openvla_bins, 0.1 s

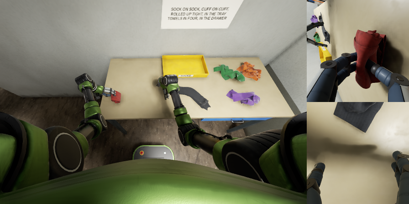R 73 -92 939, 0 45 89, 51 77 -39, 126, tips 0 -75 145, 12 74 147, -12 74 147. L -324 -66 911, 80 22 57, -60 41 69, 6, tips 0 19 143, 12 -4 147, -12 -4 147. Base. Head 0 63. Camera 1674, 0 -45 -89

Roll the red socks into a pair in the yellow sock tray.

128 128 128 128 128 128 255 128 128 128 128 128 128 128 128 128 125 130 130 128 131 126 1 128 128 128 128 128 128 128 128 128 128 128 128 128 128
